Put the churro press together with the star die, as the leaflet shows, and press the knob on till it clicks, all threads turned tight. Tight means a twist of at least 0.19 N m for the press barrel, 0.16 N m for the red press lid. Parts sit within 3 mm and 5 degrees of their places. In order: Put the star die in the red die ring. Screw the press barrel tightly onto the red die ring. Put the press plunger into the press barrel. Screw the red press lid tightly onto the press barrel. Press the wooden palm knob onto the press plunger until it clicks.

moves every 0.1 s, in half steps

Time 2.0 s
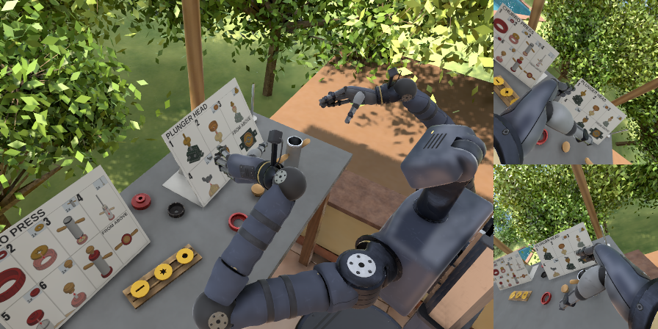C544 R578678495426547451444498583096t515488623i521606624m504606625r487607622l472604602e689709501 L501662430503533594599484502096t515512623i521394624m504394625r487393622l472396602e487692336

hold
R500494500 L500494500
R500480500e500482500 L500480500e500482500
R500464500e502462499 L500464500e501464497
R502454499e500454500 L502454499e500454500
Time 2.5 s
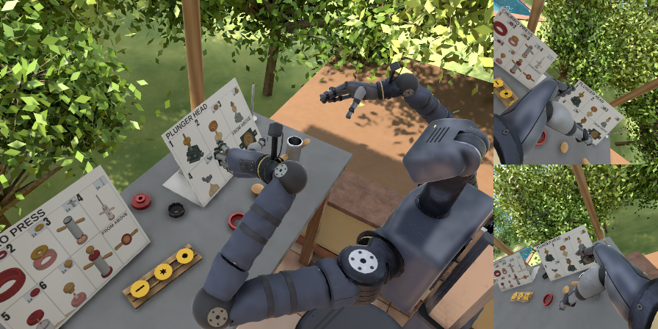C544 R578672496426547451444498583096t515488623i521606624m504606625r487607622l472604602e689704501 L501656431503533594599484502096t515512623i521394624m504394625r487393622l472396602e487687336

R501452497e496458502 L502452499e498456505
R500456500e498458501 L500458500e499458503
R498470501e505462497 L498470501e502464492
R500488500
hold
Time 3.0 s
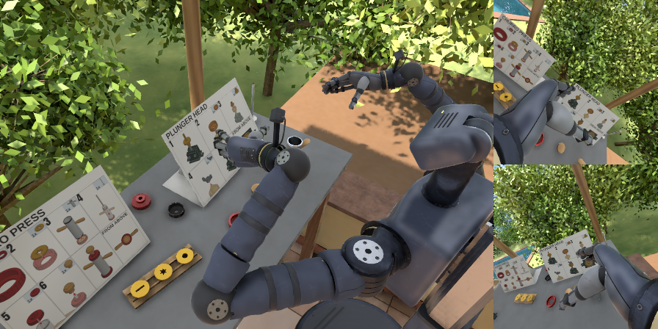C544 R578664495426547451444498583096t515488623i521606624m504606625r487607622l472604602e689695501 L501648430503533594599484502096t515512623i521394624m504394625r487393622l472396602e487678335

hold
hold
hold
hold
B500500506
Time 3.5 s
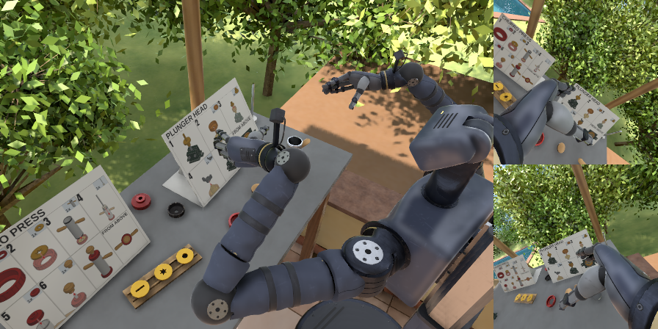C544 R578664495426547451444498583096t515488623i521606624m504606625r487607622l472604602e689695501 L501648430503533594599484502096t515512623i521394624m504394625r487393622l472396602e487678336

B500500516
B500500528
R496500497 L498500496 B500500539
B500500549
B500500557
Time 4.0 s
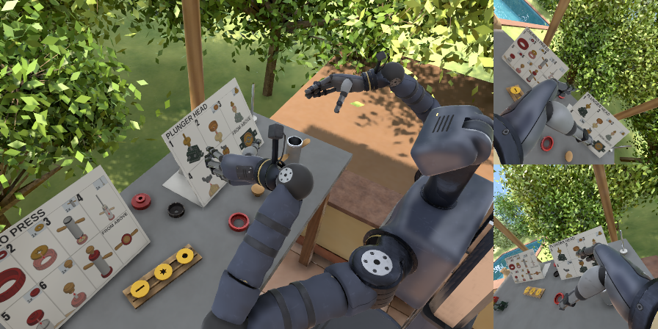C544 R562664488434547442433498574096t515488623i521606624m504606625r487607622l472604602e674695508 L495648413490533594597484516096t515512623i521394624m504394625r487393622l472396602e493678320

L501500497 B500500564
R499498498 B500500570
B500500574
R499500498 L499500498 B500500576
B500500577
